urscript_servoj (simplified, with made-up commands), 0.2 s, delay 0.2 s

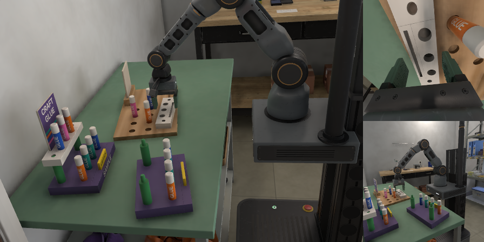R joints 5 29 106 0 45 -99, 504 -38 64, -1 0 -100, 100 6 -1, 69. Torso joints 465. Base. Camera 197 1151 678, 18 -85 -49, -98 -15 -10
servoj([0.0877, 0.5094, 1.8489, 0.0059, 0.7913, -1.7193])
rq_move(68)
set_torso([0.465])
set_base([0.000, 0.000, 0.0000])

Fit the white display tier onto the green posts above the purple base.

servoj([0.0895, 0.5116, 1.8528, 0.0022, 0.7752, -1.7229])
set_base([0.000, 0.000, -0.0001])
